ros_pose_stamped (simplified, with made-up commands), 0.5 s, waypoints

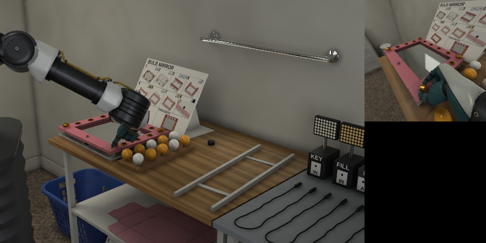R 413 -457 68, 26 54 -80, 90 -44 -1, 11, tips 15 28 124, 15 63 125, 7 44 65, -10 41 58, -21 40 52. Base. Camera -1367 -334 779, 92 -20 -34, -21 -98 -1
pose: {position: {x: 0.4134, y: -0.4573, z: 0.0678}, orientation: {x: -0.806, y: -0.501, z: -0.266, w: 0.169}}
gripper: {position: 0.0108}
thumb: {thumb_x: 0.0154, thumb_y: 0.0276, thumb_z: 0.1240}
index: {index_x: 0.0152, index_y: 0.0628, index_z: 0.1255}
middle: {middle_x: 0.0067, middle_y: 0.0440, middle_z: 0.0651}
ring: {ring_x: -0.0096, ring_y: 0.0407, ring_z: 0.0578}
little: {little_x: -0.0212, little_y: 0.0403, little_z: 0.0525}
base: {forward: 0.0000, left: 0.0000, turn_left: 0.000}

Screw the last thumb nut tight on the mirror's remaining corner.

pose: {position: {x: 0.4256, y: -0.4443, z: 0.0846}, orientation: {x: -0.843, y: -0.524, z: -0.103, w: 0.064}}
gripper: {position: 0.0000}
thumb: {thumb_x: 0.0162, thumb_y: 0.0378, thumb_z: 0.1215}
index: {index_x: 0.0171, index_y: 0.0531, index_z: 0.1229}
middle: {middle_x: 0.0067, middle_y: 0.0450, middle_z: 0.0625}
ring: {ring_x: -0.0106, ring_y: 0.0419, ring_z: 0.0564}
little: {little_x: -0.0212, little_y: 0.0412, little_z: 0.0512}
base: {forward: 0.0000, left: 0.0001, turn_left: 0.000}
